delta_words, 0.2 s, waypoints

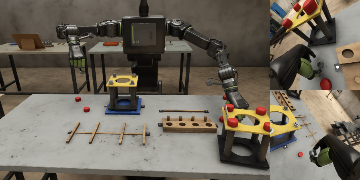R -294 335 1069, 0 100 -1, 40 0 -92, 9, tips 15 29 124, 16 63 125, 7 45 63, -10 43 56, -22 41 51. L 434 518 827, 0 100 0, -27 0 96, 31, tips 15 -15 124, 15 -78 125, 6 -43 74, -10 -41 66, -22 -39 59. Base. Camera 1359, -1 39 92, 100 3 0

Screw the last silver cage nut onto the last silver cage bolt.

R right 0 close 9t502516495i502485495m500500500r500499500l501499500 L down 4 tipaway 0 close 7t500495500i500505500m500500500r500500499l500500499 B500500500
